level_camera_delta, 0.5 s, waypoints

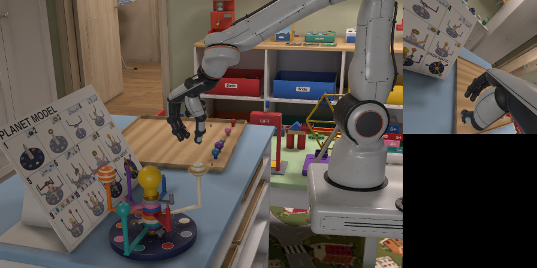R -42 473 1338, 9 99 8, -73 1 69, 35, tips 21 38 176, 33 95 178, 9 95 178, -14 57 94, -30 55 85. Base. Camera 590, -1 33 94, 100 2 0

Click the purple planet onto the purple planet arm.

R582543646505532493501t500500500i500500499r500500501l500500501
